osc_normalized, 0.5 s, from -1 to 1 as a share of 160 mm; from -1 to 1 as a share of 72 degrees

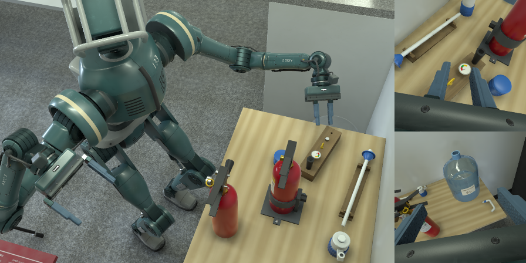R 335 -381 487, 89 10 -44, 10 -99 -2, 110. L 570 359 165, 51 -63 -58, -78 -62 0, 31. Base. Camera 860 -541 1321, -43 43 -80, 78 62 -9

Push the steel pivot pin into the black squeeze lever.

[0.000, 0.000, 0.000, 0.000, 0.000, 0.000, -1.00, 0.080, 0.177, -0.407, -0.006, 0.000, 0.101, 0.44, 0.000, 0.000, 0.000]
